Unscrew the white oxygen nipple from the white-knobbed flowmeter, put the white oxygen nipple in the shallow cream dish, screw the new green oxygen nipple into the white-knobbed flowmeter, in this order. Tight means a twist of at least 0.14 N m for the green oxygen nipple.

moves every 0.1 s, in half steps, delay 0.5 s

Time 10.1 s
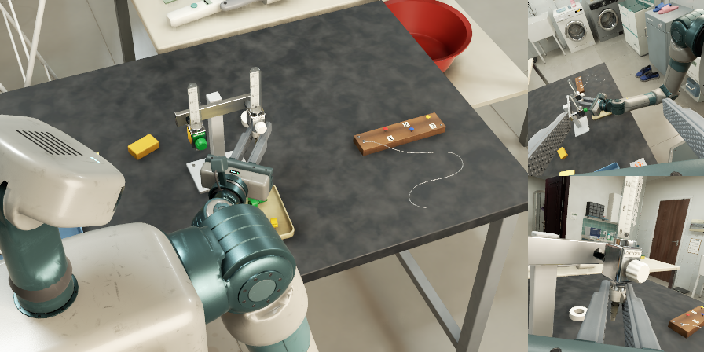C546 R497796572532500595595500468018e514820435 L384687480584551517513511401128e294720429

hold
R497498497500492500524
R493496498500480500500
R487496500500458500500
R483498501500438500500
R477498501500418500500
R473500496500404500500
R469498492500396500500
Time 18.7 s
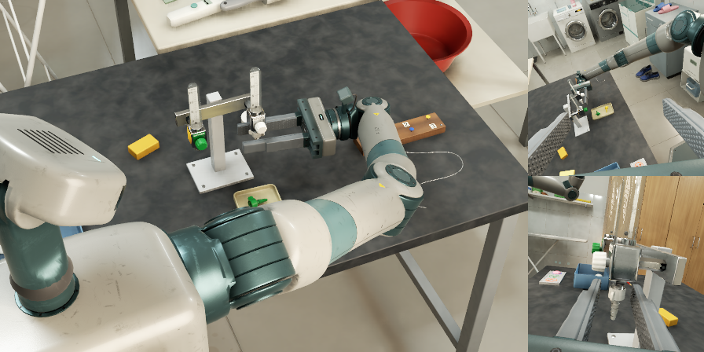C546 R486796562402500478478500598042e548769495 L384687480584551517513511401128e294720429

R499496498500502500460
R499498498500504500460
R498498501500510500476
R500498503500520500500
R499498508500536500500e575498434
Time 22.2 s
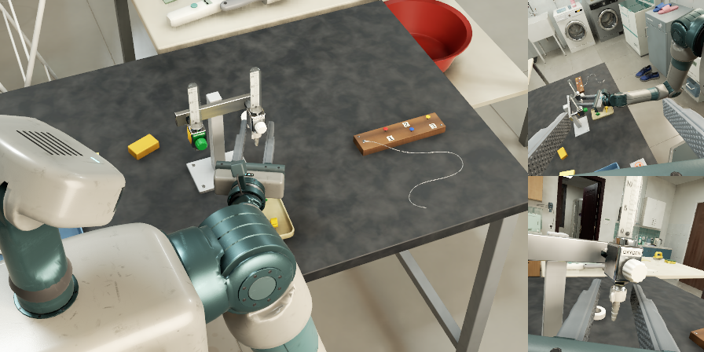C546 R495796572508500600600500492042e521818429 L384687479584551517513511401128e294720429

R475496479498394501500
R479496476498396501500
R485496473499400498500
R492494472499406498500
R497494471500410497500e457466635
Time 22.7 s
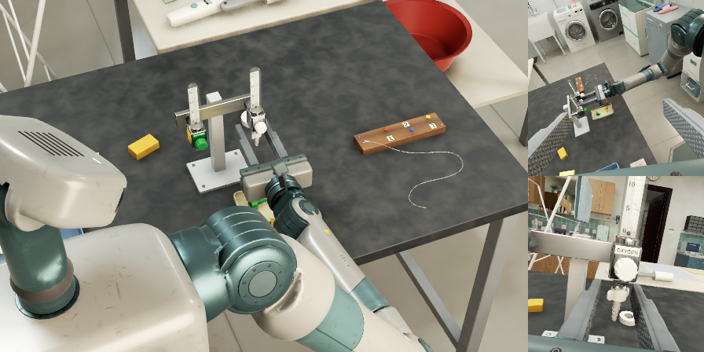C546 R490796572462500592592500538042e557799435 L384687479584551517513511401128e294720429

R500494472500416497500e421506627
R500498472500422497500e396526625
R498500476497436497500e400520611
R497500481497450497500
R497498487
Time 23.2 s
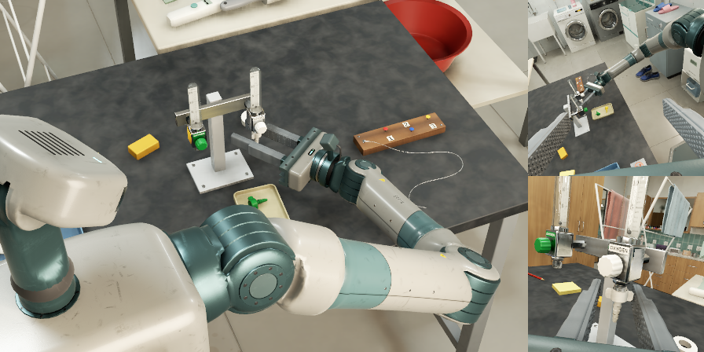C546 R485797568412499548548500588042e574774459 L384687480584551517513511401128e294720429

R497496490499484498500
R499496493
hold
hold
hold
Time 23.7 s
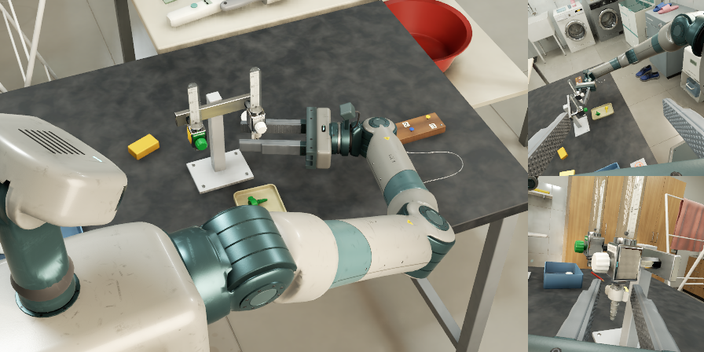C546 R486796564400500501501500600042e558775480 L384687480584552517513511401128e294720429

hold
hold
R499498498
hold
hold
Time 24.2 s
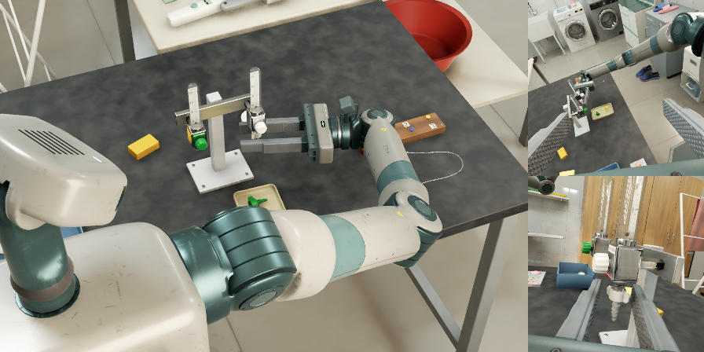C546 R486796563400500494494501600042e555775484 L384687479584551517513511401128e294720429

hold
R499498498500502500460
R499498498501504502460
R500498500500510500474
R500498503500520500500
R499498508502536499500e554504434
R502498514502554499500
R503498519500568500500
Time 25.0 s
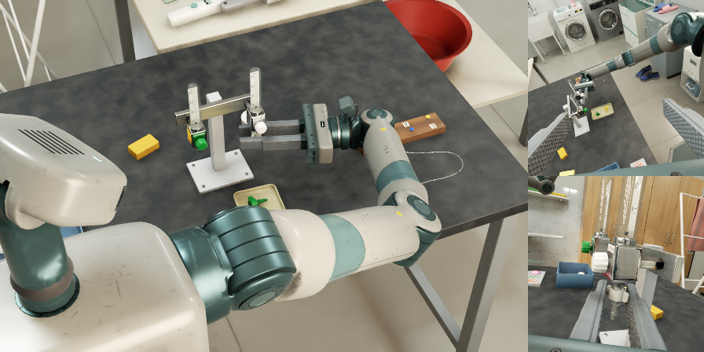C546 R486796563400500495495501600018e555775484 L384687480584551517513511401128e294720429

R504498520500576500500e554534365
R507498520500580500500e526556360 L497500500
R511498519500582500500
R513498518501582502500
R513498512503568500500
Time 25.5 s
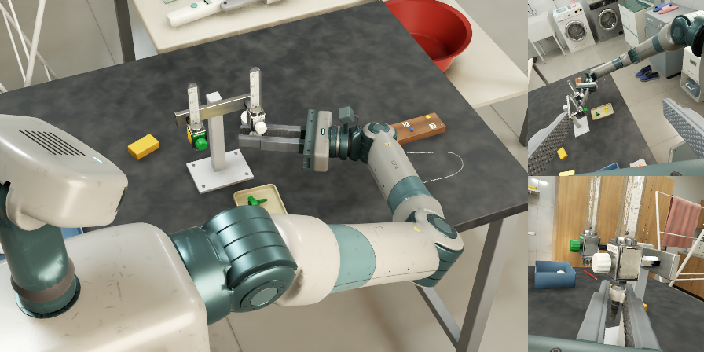C546 R486797565401500516516500599018e562776475 L384687479584551516513511401128e294720429

R511498509503552500500
R505498503502530499500
L499498496
hold
R499498498
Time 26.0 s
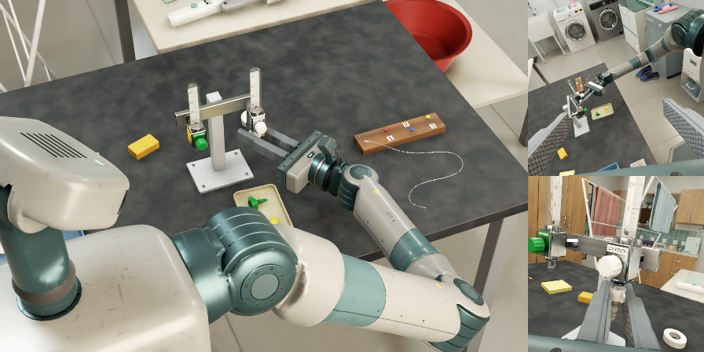C546 R488797569424500565565500576018e569784449 L384687479584551517513511401128e294720430

L499498496
hold
R497498497500498500524
R496498495500490500500
R493498495500478500500
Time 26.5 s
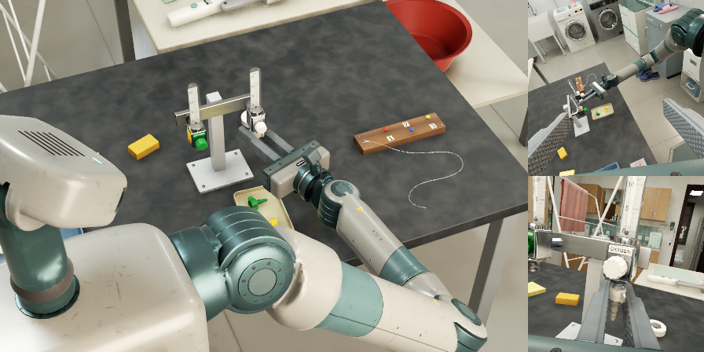C546 R489797570437500577577500563018e568788441 L384687480584551517513511401128e294720429

R489496491502458499500
R486496486502438499500
R486498480500424500500e505448608
R488498476500418500500e499434635
R494494474500418500500e478442644
R499492474501420502500e444470641
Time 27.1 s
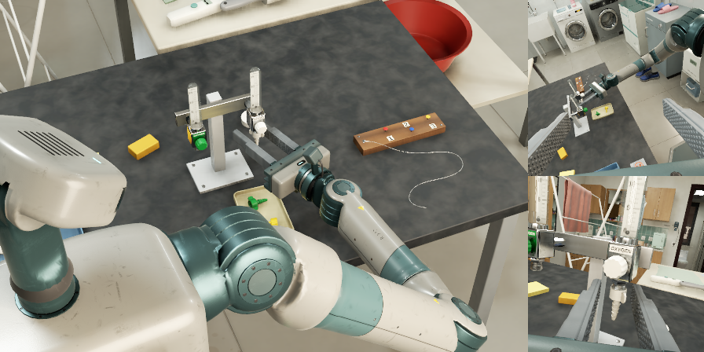C546 R488797570433500575575500567042e568788442 L384687480584551517513511401128e294720429

R501492473500424500500e413492636
R499494474499436498500e410498620
R498496479499450498500e424492599
hold
L500498494
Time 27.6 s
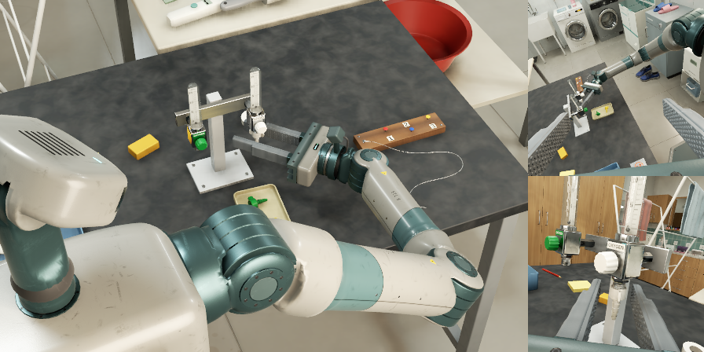C546 R485797567407500536536500593042e568779461 L384687480584552517513511401128e294720429

hold
hold
R497498497502498499500
hold
hold
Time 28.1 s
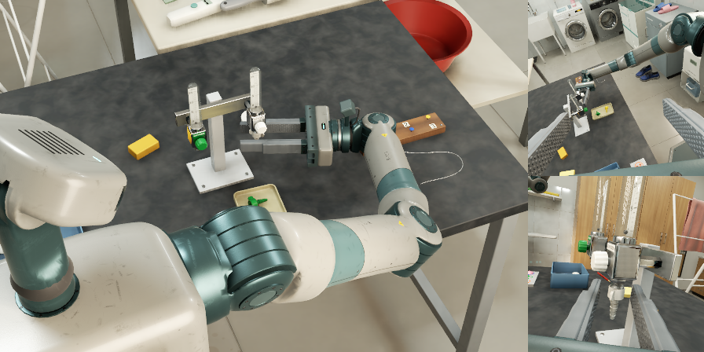C546 R486797564400499497497500600042e554778482 L384687480584552517513511401128e294720429

R499496496500500500500
hold
R500496497
R500496497500500500460
R499496498500502500460
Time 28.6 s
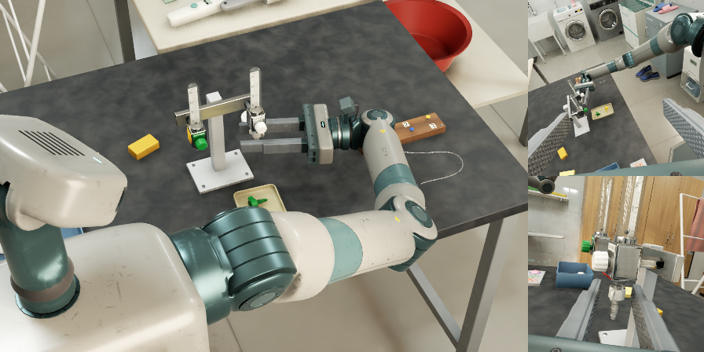C546 R486797563400500494494500600042e553777484 L384687479584551517513511401128e294720429

R499496498500504500460
R498496501500510500500
R500496503500518500500
R499496508500536500500e554502436
R500498513500552500500
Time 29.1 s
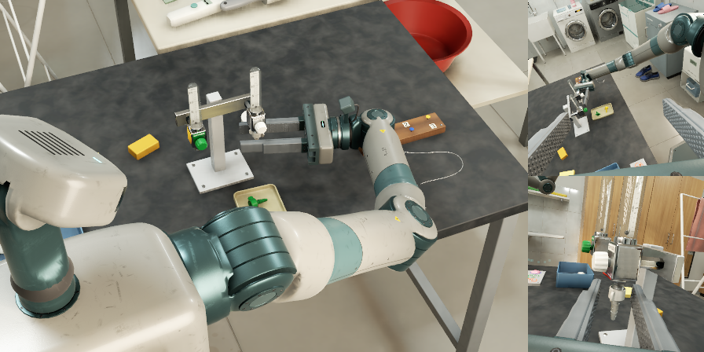C546 R486797563400500494494500600040e553777484 L384687480584551517513511401128e294720429

R501498517500568500500
R506498519500576500500
R507498520500582500500
R511498519500588500500
R514498520500590500500
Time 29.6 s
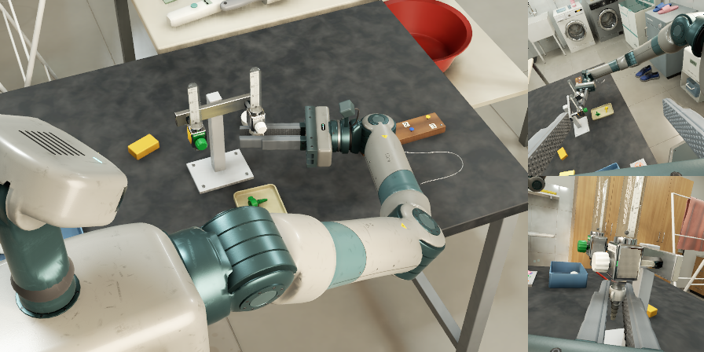C546 R486797564400500503503500600018e557778478 L384687480584551516513511401128e294720430

R518498519500592500500
R521496516503592500500
R524496513503596500500e430582439
R526496509503600500500e385610453
R526496506500596500500e347624467
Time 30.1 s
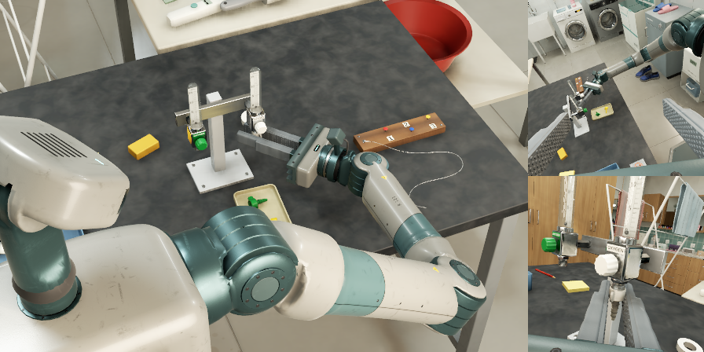C546 R487797568414500551551500586018e569783453 L384687479584551517513511401128e294720429

R523496502500588500500 L499498496
R518496500500570500500
R514496498500552500500
R506496498500532500500
hold
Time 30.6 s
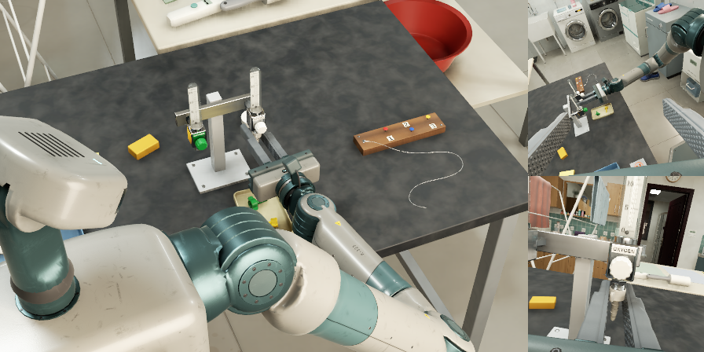C546 R491797572463500593593500537018e561796437 L384687480584551517513511401128e294720429

R500496497 L502498496
hold
hold
hold
hold
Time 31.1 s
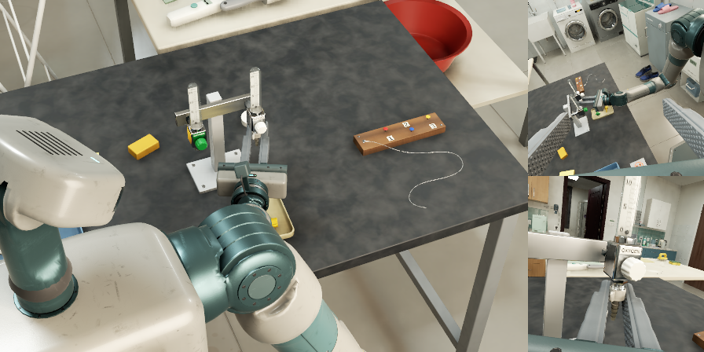C546 R495797572509500600600500491018e533814434 L384687480584551516513511401128e294720430

R496496498500492500524
R493496498500480500500
R490498498500460500500
R485500497500442500500
R481500496500422500500
R475500492498410501500
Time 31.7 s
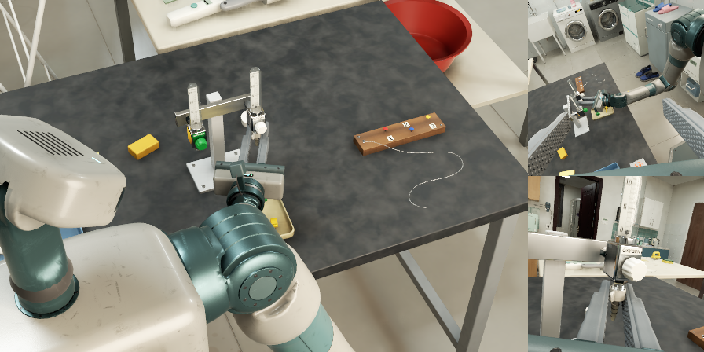C546 R495797572511500599599500489018e531815434 L384687479584551517513511401128e294720429

R474500488498402501500
R475500482497400500500
R476500478499400498500e576402580
R478498474499400498500e549412605
R485494473500404500500e522424623
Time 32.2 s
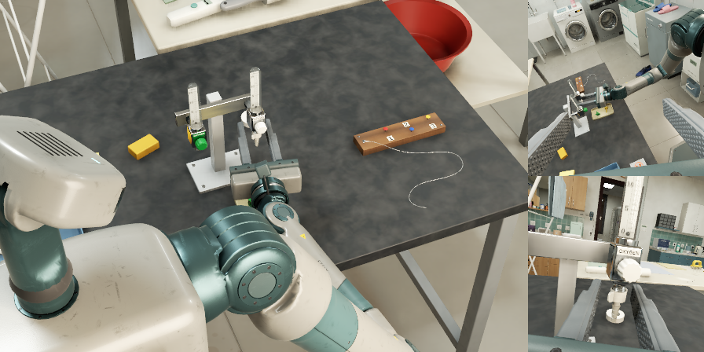C546 R492796572479499598598500521042e549805435 L384687479584551517513511401128e294720429

R490494472500408500500e496438634
R495494473500412500500e471450642
R498494473500416500500e444470641
R499494474502422499500e414490640
R501494476500434497500e410498623
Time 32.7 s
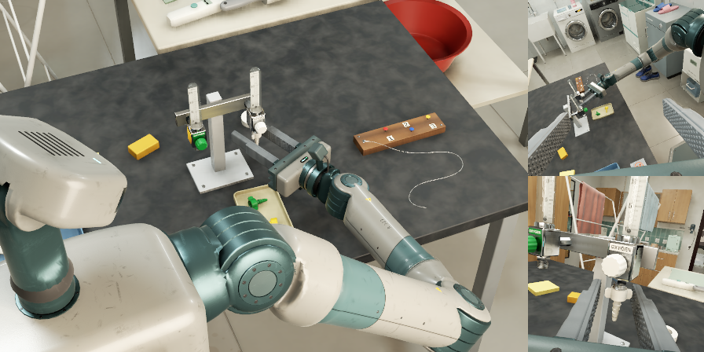C546 R487797569423500564564500577042e570785446 L384687479584551517513511401128e294720429

R499496480500448497500
R497498484499466498500
hold
L500498494
hold
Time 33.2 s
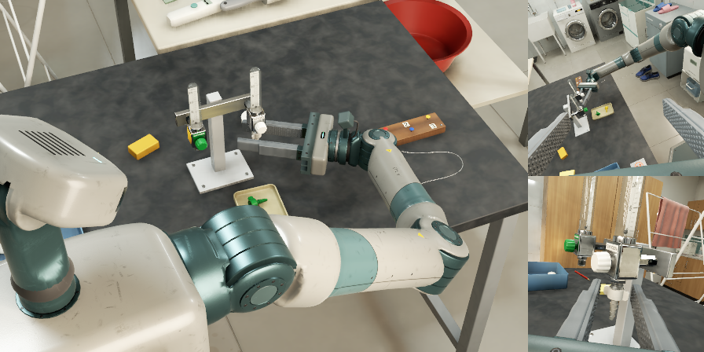C546 R486797565401499513513500599042e564777471 L384687480584552517513511401128e294720429

hold
hold
R497498500500502500460
R497498500500506500460
R498498501500512500474
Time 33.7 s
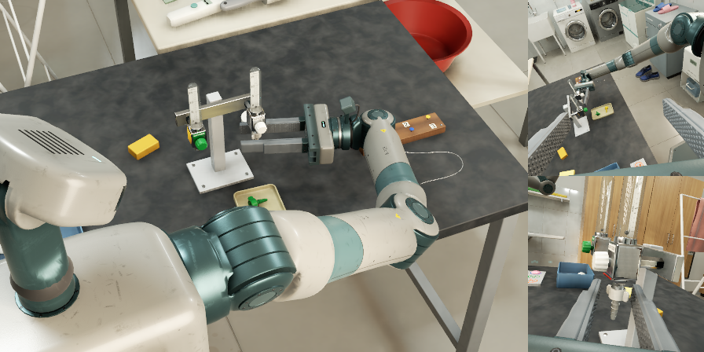C546 R486797563400500494494500600042e554776484 L384687479584551517513511401128e294720429

R498498504502520499500
R501496510502536499500e559496434
R502496514500554500500e587482411
R503496519500570500500e600468395
R506496519500578500500e586478385
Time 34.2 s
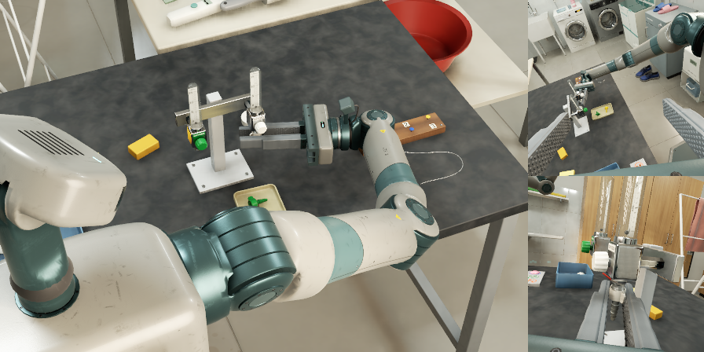C546 R486797563400500495495500600018e554776484 L384687479584551517513511401128e294720429

R507498520500582500500e558506380
R511498519500588500500
R514498520500592500500
R518498519500598500500
R521498516500600500500
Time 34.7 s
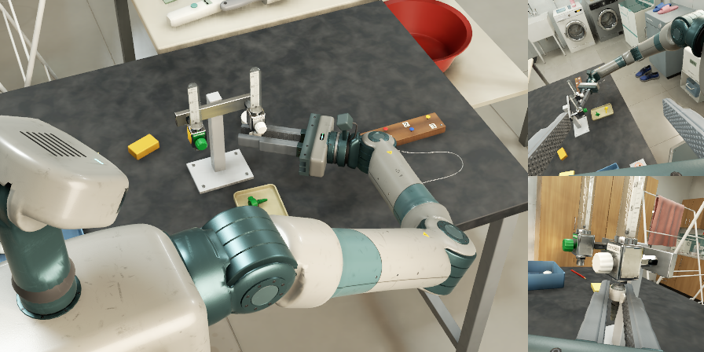C546 R486797566404500526526500596018e567775470 L385687479584551516513511401128e294720430

R524498513500604500500
R527500511499606498500e325650438
R528498505500602500500e304634466
R525498502500594500500e297612489
R520500499501574502500
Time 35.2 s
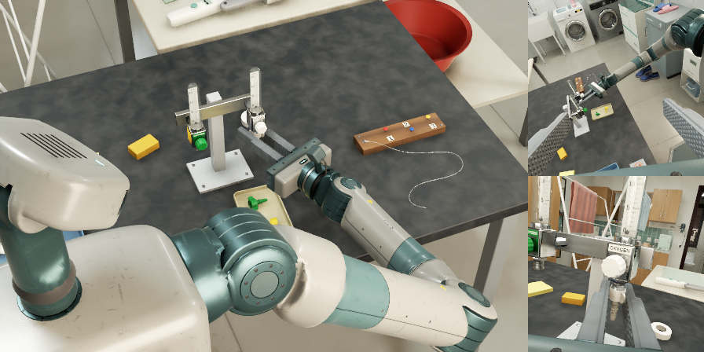C546 R489797570437500578578500563018e571783446 L384687479584551517513511401128e294720429

R513502497500552500500 L500498497
R506502498500530500500
R502504496
R500504497 L503498497
hold
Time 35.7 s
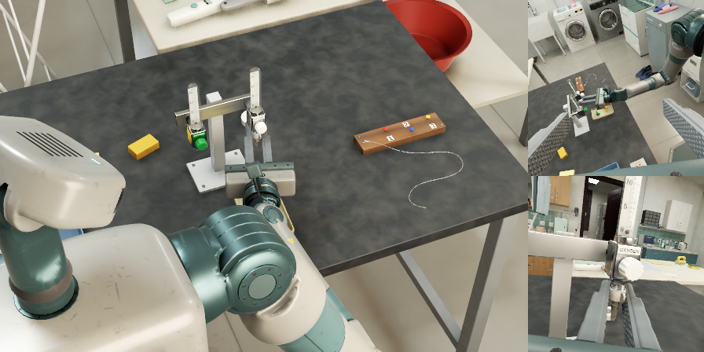C546 R494797572500500600600500500018e540811432 L384687479584551517513511401128e294720429

hold
R496502498500490500524
R492502499500478500500
R486498499500454500500
R480494498500434500500
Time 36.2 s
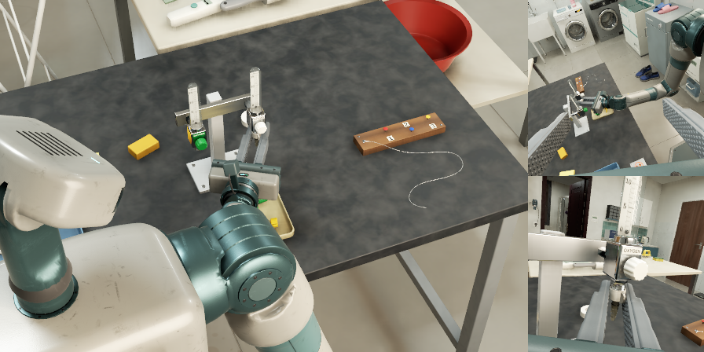C546 R496797572518500598598500482018e522818433 L384687479584551517513511401128e294720429

R476494497500414500500
R472494492500402500500
R471496488500398500500
R472498482500396500500
R473498478497398500500e593384589
R477498475497398500500e571382618
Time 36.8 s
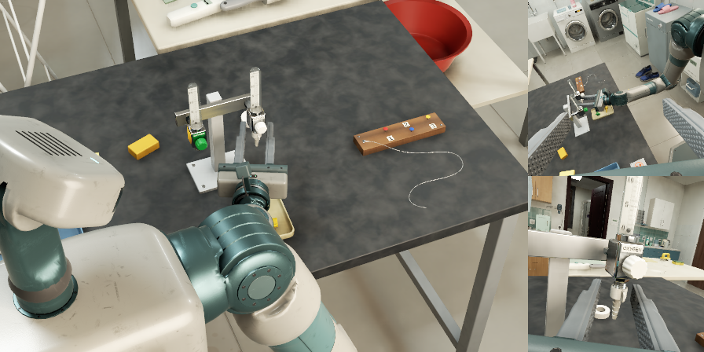C546 R494797572500500600600500500042e536812432 L384687480584551517513511401128e294720430

R482494473499400498500e546384642
R491492474500406500500e516402649
R499490474500414500500e485430644 L499498496
R502492475500422500500e456458637
R502494475502426499500
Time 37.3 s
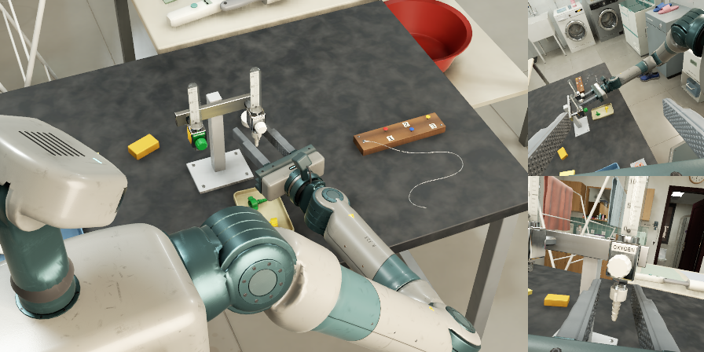C546 R488797571439500579579500561042e567789441 L384687480584551517513511401128e294720429

R499494474502428499500
R501496476500430497500
R499496477500438497500
R499496480500448497500
R497494484499464498500
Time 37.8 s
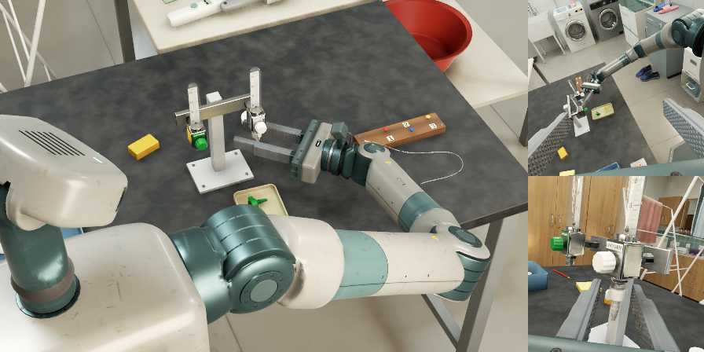C546 R485797567405499530530500595042e570772467 L384687480584552517513511401128e294720430

L500498494
R496496493500490500500
hold
hold
hold
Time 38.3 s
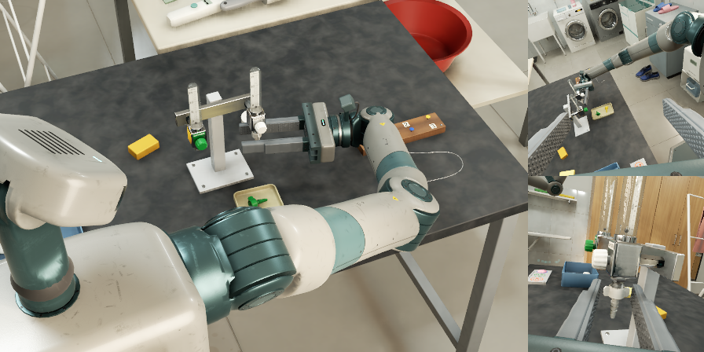C546 R486797563401500486486500599042e553771490 L384687480584552517513511401128e294720429

R499496498502500499460
R499496498502502499460
R499496498502504499463
R498496501500510500500
R498496504500518500500
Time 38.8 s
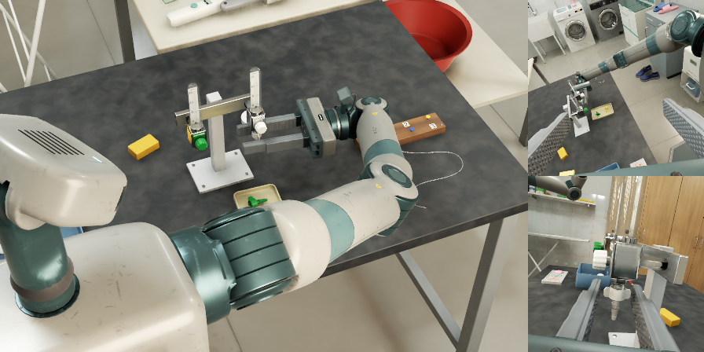C546 R486797562403500477477500597042e546769496 L384687479584552517513511401128e294720429

R499496508500534500500e572502437
R498496513500550500500
R500496516500562500500
R501494517500566500500
R504494517500568500500
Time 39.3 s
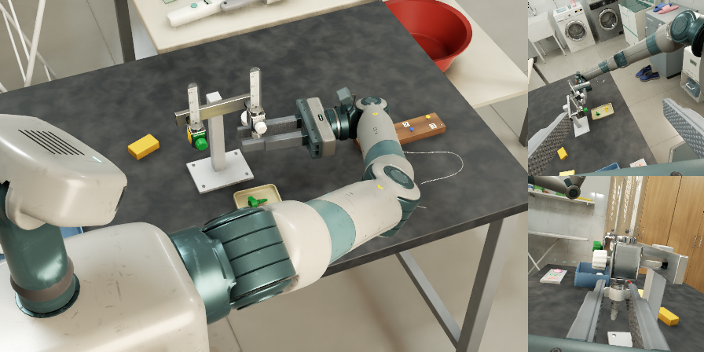C546 R486797562402500479479500598029e548770495 L384687480584551517513511401128e294720429

R506494519500572500500
R506496519500576500500
R508496519500582500500e513570366
R511496519500588500500e480602362
R515496518501594502500
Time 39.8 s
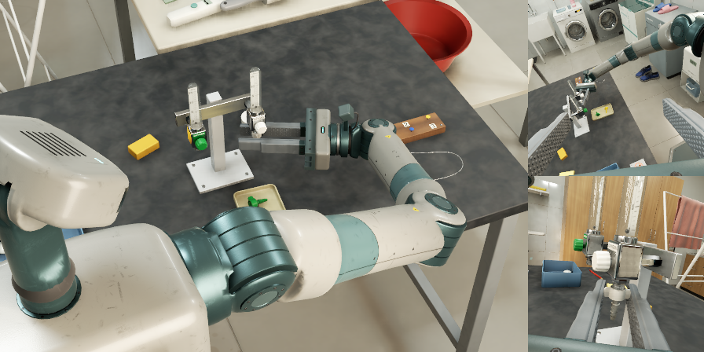C546 R486797565401501511511500599030e566770477 L385687479584551517513511401128e294720429

R520496517501598502500
R524494513503600500500
R526496509503600500500
R526496506500600500500
R524496503500592500500
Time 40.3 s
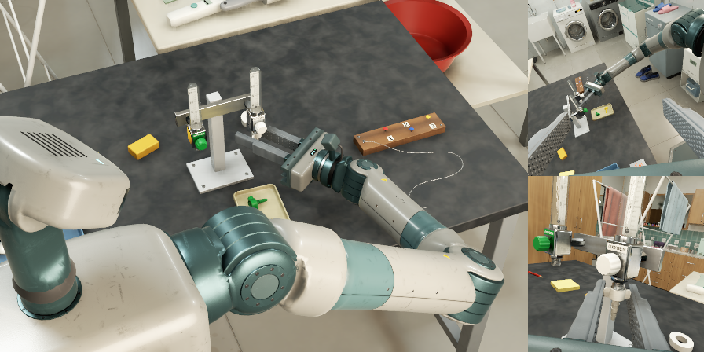C546 R487797569420501559559500580030e574777453 L385687479584552517513511401128e294720429

R521498500500582500500 L500498494
R516498497500562500500 L502498496
R512500495500542500500
R503500497500524500500 L502498496
R500502497
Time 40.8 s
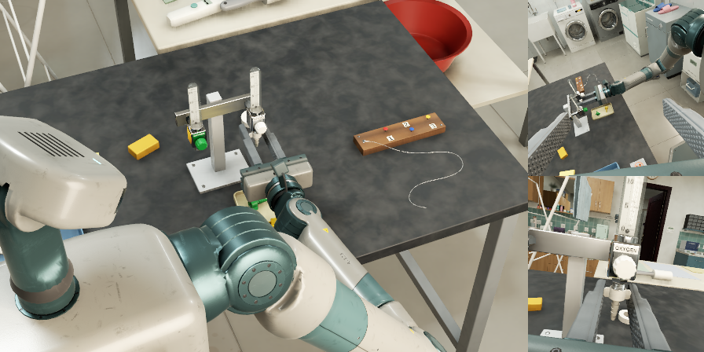C546 R492797572475500597597500525030e553803434 L384687480584551517513511401128e294720429

hold
hold
R497502497
L502498499
hold
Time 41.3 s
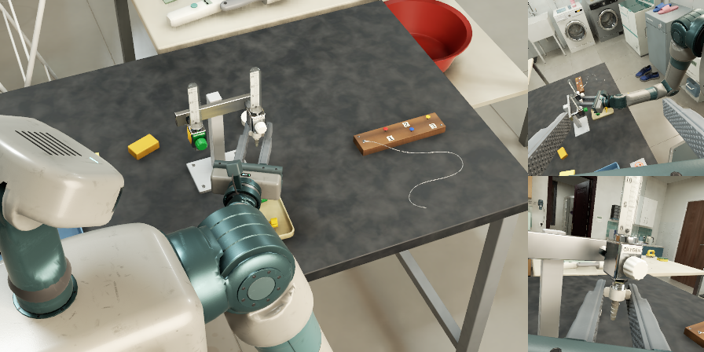C546 R496797572517501599599500483030e521818432 L384687480584551516513511401128e294720430

hold
R495500497500490500512
R490500498500476500500
R486494499500454500500
R482494500500432500500
R476494497500412500500
R472496492500400500500
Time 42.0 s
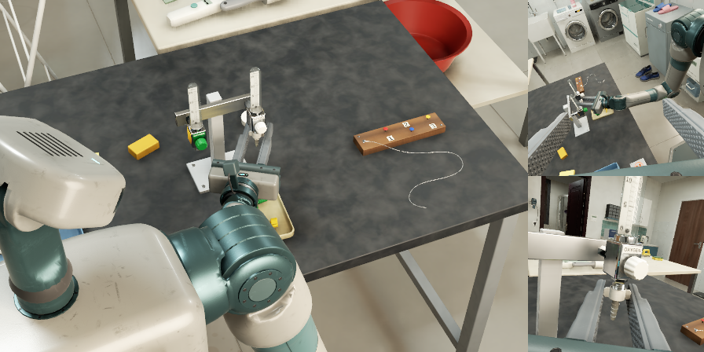C546 R496797572519501598598500481030e519819432 L384687479584551517513511401128e294720430

R470496486500394500500
R469496482498392501500
R472498476498394501500e602366602
R477498472497396500500e570372627
R484494472500400500500e539384645
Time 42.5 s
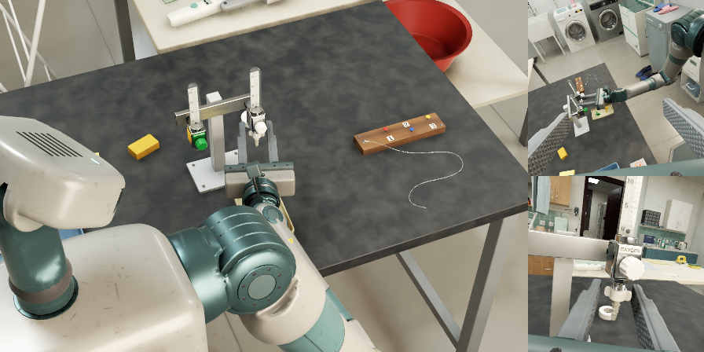C546 R493797572489500599599500511042e544809433 L384687479584551517513511401128e294720430

R492490472500406500500
R499490474500416500500
R502492475502422499500
R501496473500426497500
R499496474500428497500
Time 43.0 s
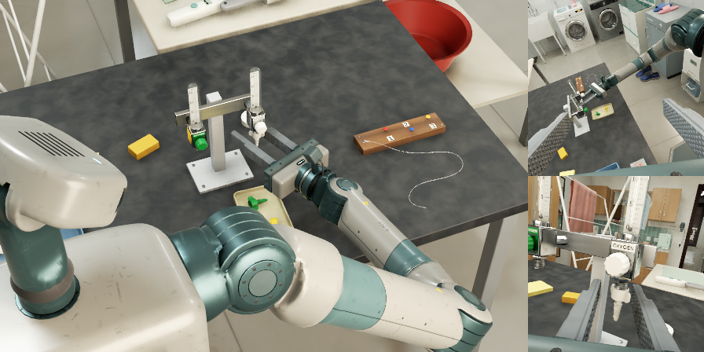C546 R487798570427500569569500573042e571783447 L384687480584551517513511401128e294720429

R499498477499432498500
R499496480499440498500
R497496481499450498500
R497494484502466499500
hold
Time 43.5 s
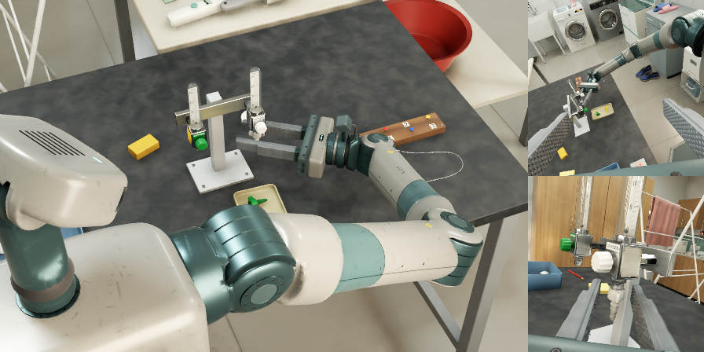C546 R486797565402499518518500598042e568771473 L384687480584552517513511401128e294720430

R499496493502492499500
R499496496
R497496497
hold
R497496497500500500460
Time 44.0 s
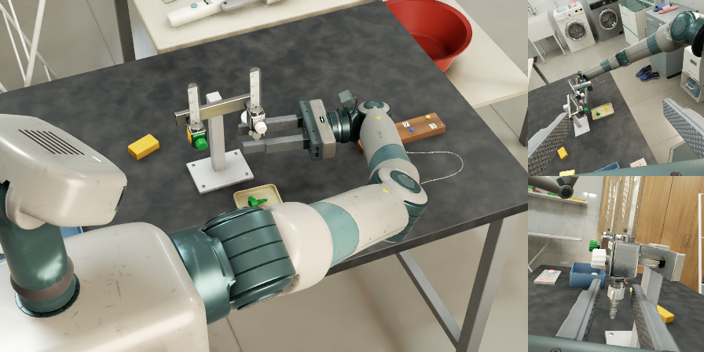C546 R486797563402500483483500598042e549770494 L384687480584552517513511401128e294720429

R497496497500500500460
R497496497500502500466
R497498500500508500500
R497498503500516500500
R498498507500530500500e564502443
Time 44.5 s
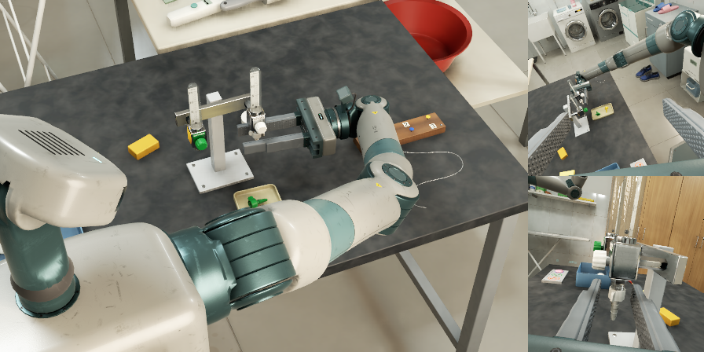C546 R486797562403500477477500597042e547769496 L384687479584551517513511401128e294720429

R498498513500546500500
R499498514500558500500
R500496516500564500500
R501498517500568500500
R503496519500570500500
